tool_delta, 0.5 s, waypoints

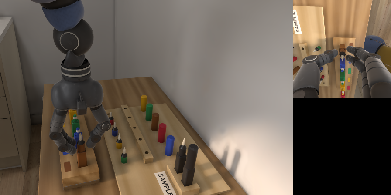R -135 404 498, 0 100 0, -96 0 -28, 24, tips 0 -24 176, 15 22 178, -15 22 178. Camera 517, 3 47 88, 100 -6 0

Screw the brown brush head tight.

R499500500500501390499t500500500i500500500
